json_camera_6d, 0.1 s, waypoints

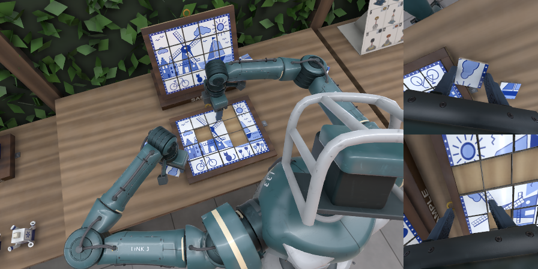R 49 -95 938, 3 43 90, 34 85 -41, 69. L -97 108 847, 3 44 90, -95 -25 16, 54. Base. Camera 864, -4 -44 -90
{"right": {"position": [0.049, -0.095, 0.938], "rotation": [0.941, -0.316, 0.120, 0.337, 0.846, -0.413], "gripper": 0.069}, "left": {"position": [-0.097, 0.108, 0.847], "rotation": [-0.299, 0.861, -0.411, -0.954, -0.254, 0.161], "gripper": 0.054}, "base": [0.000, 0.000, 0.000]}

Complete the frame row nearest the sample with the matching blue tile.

{"right": {"position": [0.136, -0.142, 0.958], "rotation": [0.951, -0.292, 0.104, 0.308, 0.853, -0.422], "gripper": 0.069}, "left": {"position": [-0.050, 0.051, 0.876], "rotation": [-0.523, 0.772, -0.361, -0.852, -0.456, 0.257], "gripper": 0.046}, "base": [0.000, 0.000, 0.000]}
